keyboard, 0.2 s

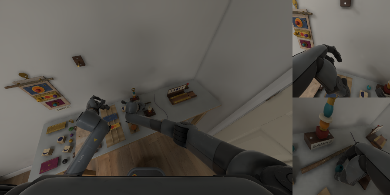R -65 711 460, -13 99 7, 64 3 77, 8, tips 17 28 124, 25 60 125, 6 44 75, -13 40 67. L -270 497 370, 28 75 59, 84 11 -53, 30, tips 18 -15 108, 27 -78 109, 6 -44 75, -13 -40 67. Base. Head 0 50. Camera 730, 0 77 64, 100 0 0

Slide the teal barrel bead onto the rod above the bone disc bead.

R> r8 x8 thumb 0 5 -2 index -1 -4 -2 middle 0 0 -1 ring 0 0 -1
